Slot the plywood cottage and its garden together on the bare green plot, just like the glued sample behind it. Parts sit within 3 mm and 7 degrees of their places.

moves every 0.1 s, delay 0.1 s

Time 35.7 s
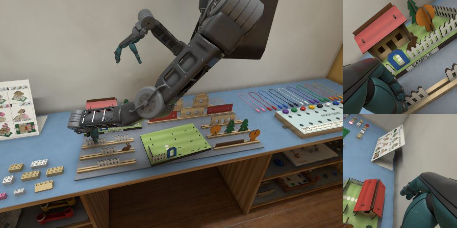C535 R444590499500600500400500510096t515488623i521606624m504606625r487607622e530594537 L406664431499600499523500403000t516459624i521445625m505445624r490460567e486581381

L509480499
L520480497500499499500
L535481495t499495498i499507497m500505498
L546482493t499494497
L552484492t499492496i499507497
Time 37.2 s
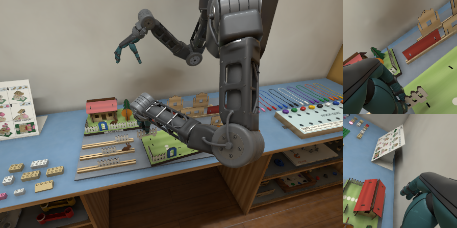C535 R444590499500600500400500510096t515488623i521606624m504606625r487607622e530594537 L477641421500600499526499403000t515460624i521446624m504446624r490460567e542581334

L554497491
L554500491500499499500
L554504492
L552512492
L548519493500500499500e529481496
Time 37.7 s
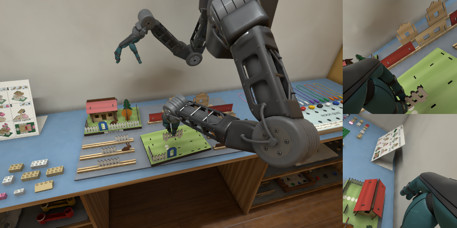C535 R444590499500600500400500510096t515488623i521606624m504606625r487607622e530594537 L503642417501600499527499404000t515460624i521446624m504446624r490460567e557570325

L535529495e522493503
L521536497e511504507
L508532498e503509507
L502522499e499508506
L500511500e498504503
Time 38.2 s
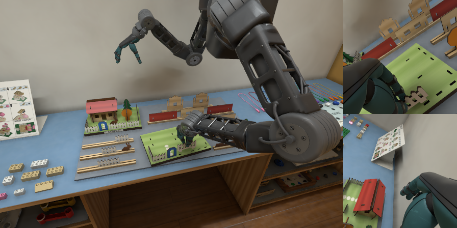C535 R444590499500600500400500510096t515488623i521606624m504606625r487607622e530594537 L516657415502600499527499404000t515460624i521446624m504446624r490460567e566567326

Le499502501
hold
hold
L500501500500498501500
L500502500500497502500
